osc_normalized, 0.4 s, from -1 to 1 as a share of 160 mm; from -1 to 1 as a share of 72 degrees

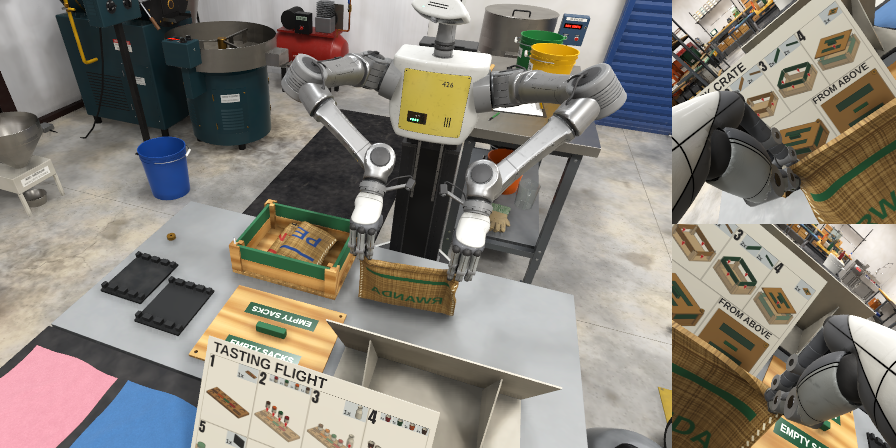R 780 -35 203, 15 0 -99, 99 1 15, 0, tips 18 45 134, 25 50 134, 7 55 137, -12 51 132. L 777 182 205, 16 0 -99, -99 -1 -16, 0, tips 17 -43 134, 26 -57 136, 6 -52 136, -12 -52 132. Base. Camera 1598 151 918, -76 -25 -60, -33 94 2

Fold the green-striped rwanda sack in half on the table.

[0.063, 0.000, -0.049, 0.006, -0.009, 0.000, 1.00, 0.000, 0.000, 0.000, 0.000, 0.000, 0.000, 0.000, 0.000, 0.000, 0.000, 0.000, 0.000, 0.060, 0.001, -0.053, 0.000, -0.006, -0.001, 1.00, 0.000, 0.000, 0.000, 0.000, 0.000, 0.000, 0.000, 0.000, 0.000, 0.000, 0.000, 0.000, 0.000, 0.000, 0.000]
